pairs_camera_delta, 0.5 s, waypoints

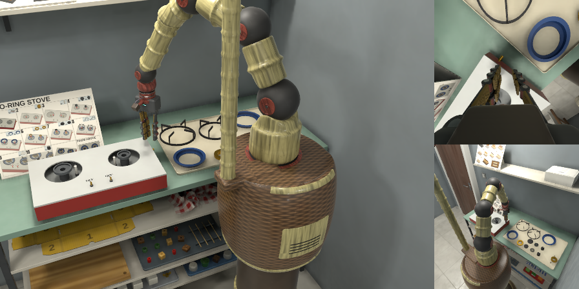R -275 -41 1793, -1 84 54, 91 24 -35, 28. Base. Camera 1079, 1 -84 -55

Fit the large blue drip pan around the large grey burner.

position x=+150 y=-65 z=+124 rotation rx=+0.7 ry=-13.8 rz=-9.1 | base forward=+0 left=+0 turn_left=+0.0
